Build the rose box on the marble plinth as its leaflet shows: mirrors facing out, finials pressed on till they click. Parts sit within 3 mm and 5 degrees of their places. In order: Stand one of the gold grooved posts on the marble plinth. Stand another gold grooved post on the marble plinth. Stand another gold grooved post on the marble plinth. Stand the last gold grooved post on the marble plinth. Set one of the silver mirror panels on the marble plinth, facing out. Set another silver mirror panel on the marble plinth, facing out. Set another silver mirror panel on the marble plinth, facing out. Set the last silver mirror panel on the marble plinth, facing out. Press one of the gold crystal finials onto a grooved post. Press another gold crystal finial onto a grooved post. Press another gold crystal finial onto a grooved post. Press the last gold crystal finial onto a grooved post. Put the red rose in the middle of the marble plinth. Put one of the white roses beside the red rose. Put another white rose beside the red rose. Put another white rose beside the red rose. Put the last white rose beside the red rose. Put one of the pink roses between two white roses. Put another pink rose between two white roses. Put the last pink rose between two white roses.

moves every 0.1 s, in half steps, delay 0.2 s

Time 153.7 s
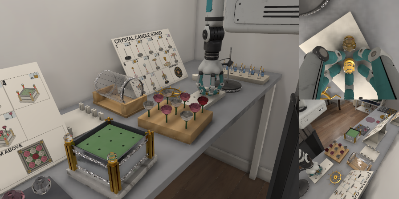C524 R564599486500600500441500419034t500475647i524492647m515520646r486520646l476492647e565434482

Rt500506500i495501500m497496500r502496500l505502500
Rt500505500m495493500
Rt500505500i495502500m498496500r503496500l505502500
Rt500505500i495502500m497496500r503496500l505501500
Ri495502500m498497500r503496500l505501500
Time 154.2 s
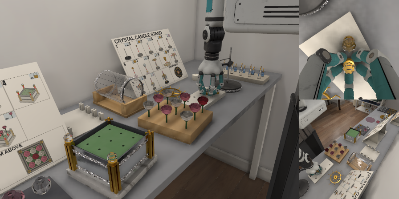C524 R564599485500600500441500419025t500480647i520493647m512516647r487517646l480494647e565434482

Rt500504498i494502497m497496498r503496498l506502497
Rt500510494i485505491m491487491r509488491l515505491
R500494500t500516490i478507485m486481485r514481485l522507485
R499480498i480507486r513482486
R501468497t500517490i477508484m485480484r514480484l524508483
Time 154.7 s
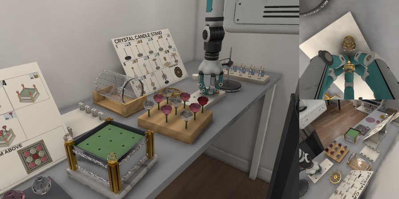C524 R564599485500600500441500419015t500485646i514495646m509512645r491513645l485495646e565434482

R501470497t500518488i476509482m484479482r515478482l526508481
R502476499t500512493i483507489m489485489r511484489l519506488
Rl518505488
Rr510484489
hold
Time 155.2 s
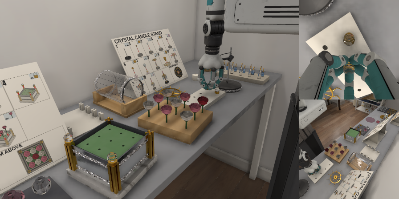C524 R564592486500600500441500419014t500485645i513495645m509512645r491513645l486496646e565428479

hold
R482484482
R460468464
R436454442502496499500
R421446425500494500500
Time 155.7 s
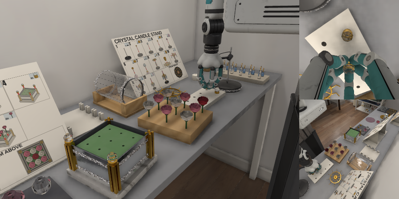C524 R561590483500600500441500419014t500485645i513495645m509512645r491513645l486495646e564427478

R410446417500494500500t500513492m488484487r511483487l520506487
R406454415500496500500t500515491i480508486m487482485r513481485l522507485
R404464414500494500500t500517489i478509484m485480483r514479483l525507482
R405470415498494501500t500518489i476509483m485479482r515478482l526508481
R418478429498496501500
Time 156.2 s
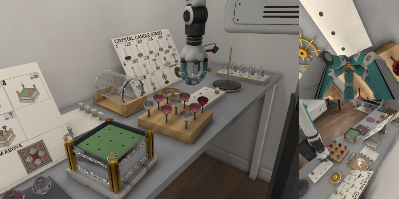C524 R538578463500600501445501417014t500485645i513495645m509512645r491513645l486495645e544414460

R434484443498496501500
R441486453498496501500
R432486449500496500500
R414488431500496500500
R401488417502494499500t500515490i480508486m487481485r513480484l523507484
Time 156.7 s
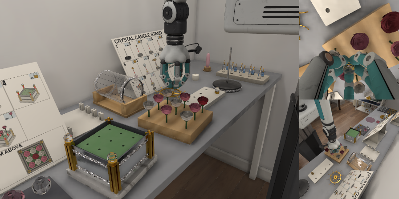C524 R519574445500600500449500414014t500486645i513495645m509512645r491513645l486495645e529410440

R398488410502494499500t500517489i478509484m485479483r514478482l526507482
R399490409498494501500
R401492408498494501500t500518489i477509483m485479482l526508481
R402492410498494501500
R404490414498494501500
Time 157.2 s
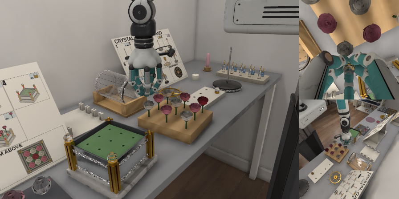C524 R492571422501600501454501411014t500486645i513495645m508512645r491512645l486495645e518410418

R412490421
R428492435498496501500
R448500454
R471518472498498501500
R487526487
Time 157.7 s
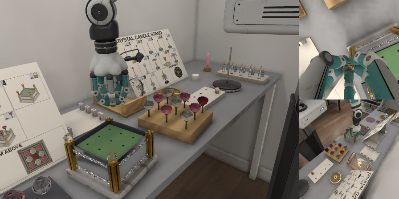C524 R468570401501600501458501409014t500486645i513495645m508512645r491512645l486495645e513415402

R496520497
R500508500
hold
R503498501
hold
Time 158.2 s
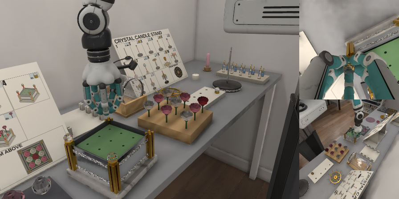C524 R465575398501600500458501409014t500486645i513495645m508512645r491512645l486495645e509420400

Ri478509484
hold
hold
R504498503
R506498504
hold
R503498501
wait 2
R505506497
R507514496
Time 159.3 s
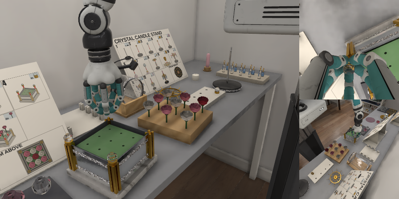C524 R465575398501600500458501409014t500486645i513495645m508512645r491512645l486495645e509420400

R507518496
R504518498
R503516501
R501514502
R503506501
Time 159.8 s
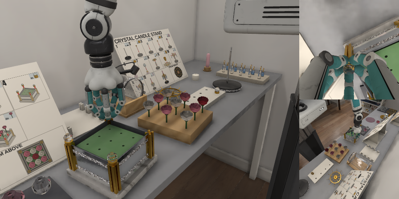C524 R466579397501600500458501409014t500486645i513495645m508512645r491512645l486495645e507422399

R503500501t499518488i478510484m486478482r514477481l527508480
R503494501i475509481m484478481r516478481l526509480
R503490501
R503490501t500519488l527509480
Ri474509480
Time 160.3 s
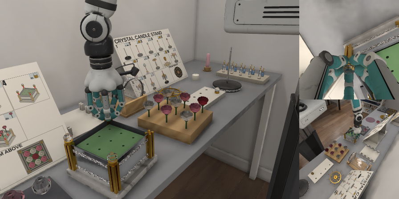C524 R466579397501600500458501409014t500486645i513495645m508512645r491512645l486495645e507423399

R503496501
hold
Rt500515490i479508485m487482485r513481485l523507484
R503502501t500506497i491503495m495493495r505492495l509503495
R503506501t500499500i500500501m500500501r500500501l500500501
Ri501500500m500501500r500501500l499500500
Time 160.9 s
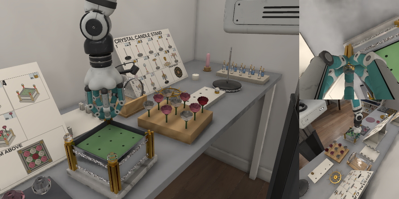C524 R466578397501600500458501409014t500485645i513495645m509512645r491513645l486495645e507422399

Rr500500499
Rt500500499i500500499m500500499r500500499l500500499
Rt500498499i502499499m501501499r499501499l498499499
Rt500493500i507498500m504505500r496505500l493498500
Rt500491501i510497500m506507500r495507501l491497500
Rt500494501i507498501m504506501r496505501l494498501
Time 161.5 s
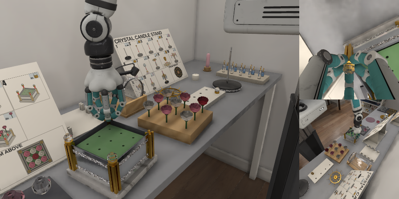C524 R466579397501600500458501409019t500483645i516494645m510514645r490515645l483495646e507423399

Rm502503501r498502501
R503496501i501500501
R503470501
R503442501l501500500
R510436506t500502500i497501499m498498499r502497499l504501499
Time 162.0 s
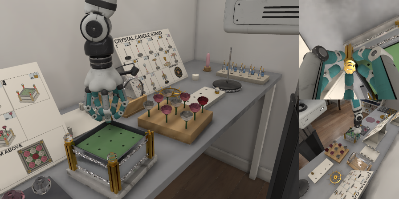C524 R466579397501600500458501409035t500475646i524492646m515520646r485520646l476492646e507423399

R521448516t500500501i500501500m500500501r501500500l501500500
R542470535t500502499i496502498m498497498r503497498l504501498
R561492552t500499501i501500501m501501501r499501501l499500501
R579504566r499501501
R590508574i502499501
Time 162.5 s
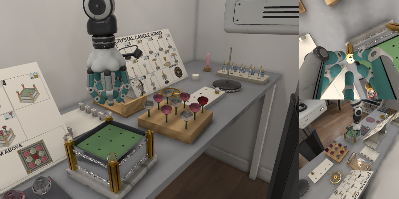C524 R470566401500600500458501409032t500476646i523493646m514520646r486519646l478493646e515412402

R597510579
R602510584t500500499
R605510586500498500500
R605512586
R603512587
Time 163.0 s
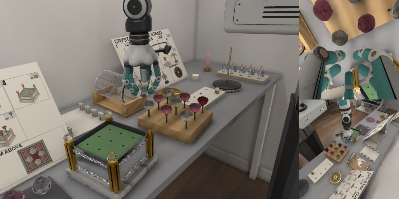C524 R494568421500600500458500409034t500475647i524492647m515520647r486520647l477493647e521407416

R603512587
R603510587
R603510587
R602508588
R601506591
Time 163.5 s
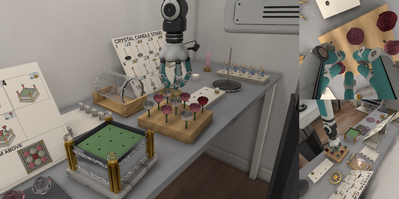C524 R522572444500600500459500409034t500475646i524492647m515520647r486520647l477493647e530408439

R599506592
R599508592
R599508592
R599506592
R591504585
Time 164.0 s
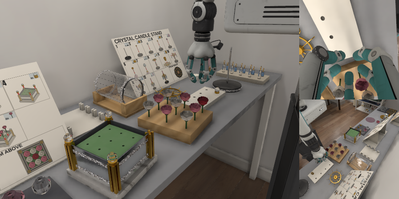C524 R550576467500600499459499409034t500475646i524492647m515520647r486520647l477493647e553412462

R579504575
R558516558
R537530540
R518530522
R505520511
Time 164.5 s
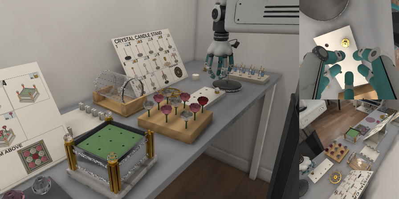C524 R573580486501600500459500409034t500475646i524492647m515520647r486520647l477493647e574416472

R501510502
hold
hold
hold
hold
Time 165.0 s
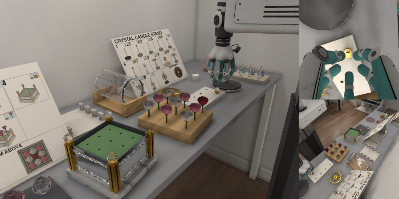C524 R575585489500600500459500409034t500475646i524492647m515520647r486520647l477493647e576421476

hold
R498498496
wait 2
R499500498
hold
R499500498500498500500
R499506498500486500500
R500514500500470500500
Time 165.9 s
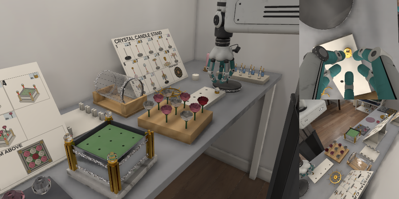C524 R575585488500600500459500409034t500475646i524492647m515520647r486520647l477493647e576421476

R498520501500460500500
R498524501501456502500
R498526501501460502500
R498526501500470500500
R499528498500484500500
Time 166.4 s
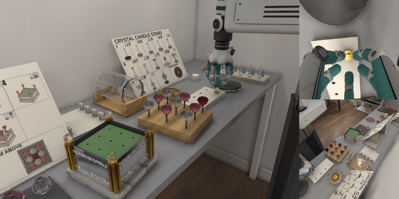C524 R575590489500600500485500401034t500475646i524492647m515520647r486520647l477493647e575426479

R501530497
R501526497502498499500
R499518498i499501500m499499500r501499500l502500500
R500508500t500504501i495502500m497496500r503496500l505502500
Rt500508501l506502500
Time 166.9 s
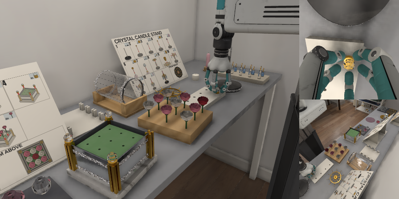C524 R574597489499600499500499400034t500475646i524492647m515520647r486520647l477493647e575433483

Rt500505500i495501500m497495500r503496500l506502500
Rt500505500i495501500m497495500r503496500l505502500
Rt500502499m498497499l502500499
Rt500508496i491503495m494492495r506492495l510503494
Rt500515492i482506488m488484488r511485488l520506487
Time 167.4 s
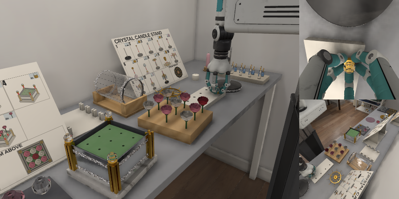C524 R574599489500600500501500400022t500481647i518494647m511515647r489515647l483495647e575434483

Rt500517490i478508484m486481484r513481484l524508484
R501484497t500519488i474508482m484478481r515479482l527508481
R501470497t500519488i474508482m484478481r516479482l527508481
R499468498i474508481r516479481l527507480
R499474498m483478481
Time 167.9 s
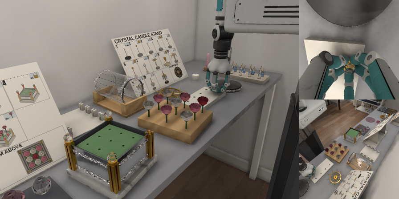C524 R574598489500600500501500400014t500486645i515495645m509512645r491512645l486496645e575433483

R501484497i474508482r515479482l527507481
hold
hold
hold
R479488488i475507482m484479482l527506481
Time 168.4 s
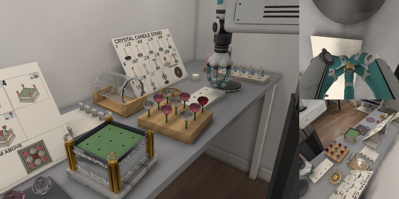C524 R574592489500600500501500400013t500486645i515496645m509512645r491512645l486497645e575428480

R453474477
R425460461
R406452450i475507483r515480483l526506482
R398452443
R398456439
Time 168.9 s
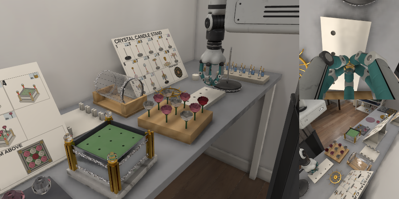C524 R562586483500600500501500400013t500486645i515496645m509512645r491512645l486496645e567423476

R398464430
R399470423
R403472416500498500500
R406470413
R411474406
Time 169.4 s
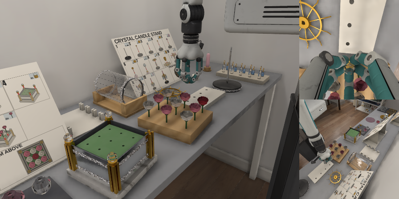C524 R535577464500600500501500400013t500486645i515496645m509512645r491512645l486496645e543413458

R415480401
R424488395
R430490390
R438492383
R447492379500498500500
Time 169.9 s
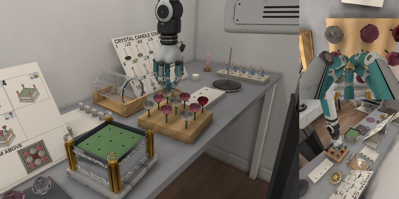C524 R513573437500600500501500400013t500486645i515496645m509512645r491512645l486496645e526409434

R459492375
R467490374
R475490372
R480490374
R484490387i476506483m483480482r516481483l526505482
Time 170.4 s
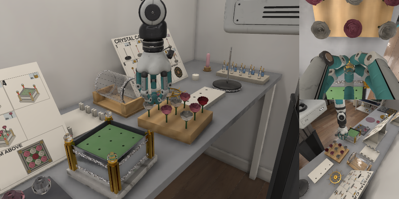C524 R500571404500600501502501400013t500486645i515496645m509512645r491512645l486496645e519408406

R486494404
R491510433
R495526458
R497526481
R500514496
